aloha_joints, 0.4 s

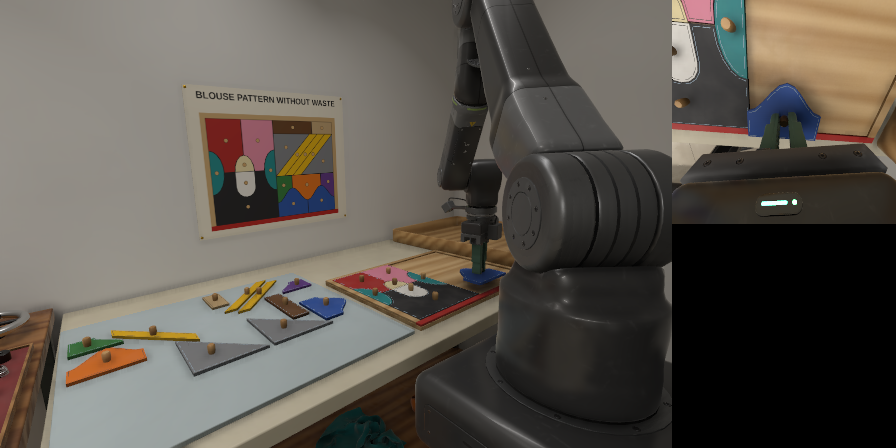R joints 37 49 92 0 39 -49, 404 -339 854, 0 0 -100, 22 -98 0, 12. Torso joints 487. Base. Camera -90 387 1128, 83 -53 -18, -55 -84 -4
[0.643, 0.847, 1.614, 0.002, 0.676, -0.862, 0.11, 0.487, 0.000, 0.000, 0.000]

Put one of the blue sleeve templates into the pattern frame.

[0.639, 0.847, 1.614, 0.003, 0.676, -0.858, 0.00, 0.487, 0.000, 0.000, 0.000]
